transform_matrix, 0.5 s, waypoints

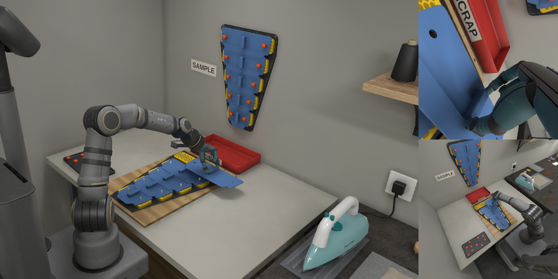R 562 0 67, -1 -41 -91, 100 -2 -1, 28, tips 13 10 105, 13 64 105, 6 38 53. Base. Camera -379 -830 809, 66 60 -44, 69 -73 4
matrix: 0.015 1.000 -0.014 0.562 0.911 -0.019 -0.411 0.000 -0.412 -0.006 -0.911 0.067; gripper: 0.028; thumb: 0.013 0.010 0.105; index: 0.013 0.064 0.105; middle: 0.006 0.038 0.053
base: 0.000 0.000 0.000

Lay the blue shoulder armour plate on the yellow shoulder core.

matrix: 0.014 1.000 -0.011 0.600 0.913 -0.017 -0.408 0.115 -0.408 -0.004 -0.913 0.062; gripper: 0.013; thumb: 0.013 0.021 0.104; index: 0.014 0.054 0.104; middle: 0.006 0.037 0.053
